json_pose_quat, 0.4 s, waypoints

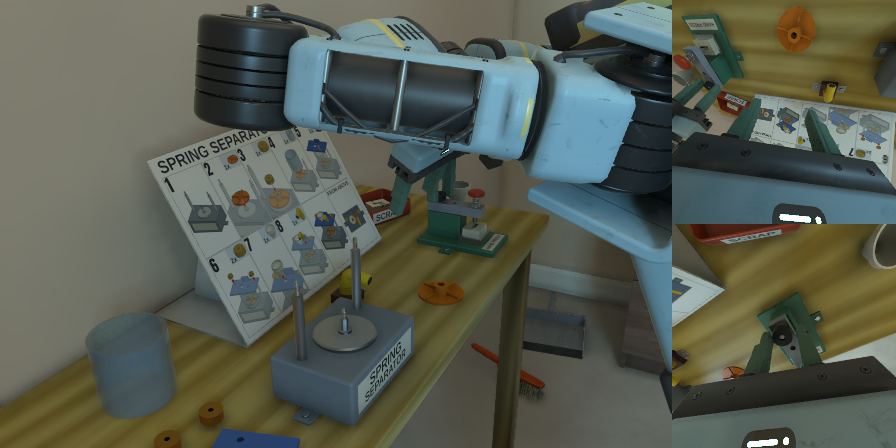R 509 -75 89, -2 0 -100, -2 -100 0, 33. L 404 126 166, 43 -17 -89, 4 98 -17, 62. Base. Camera -155 798 493, 68 -62 -39, -69 -72 -4
{"right": {"position": [0.509, -0.075, 0.089], "rotation": [0.001, -1.000, 0.011, 0.008], "gripper": 0.033}, "left": {"position": [0.404, 0.126, 0.166], "rotation": [0.221, -0.001, 0.971, -0.088], "gripper": 0.062}, "base": [0.000, 0.000, 0.000]}

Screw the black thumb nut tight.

{"right": {"position": [0.509, -0.075, 0.090], "rotation": [0.001, -0.984, 0.176, 0.007], "gripper": 0.017}}
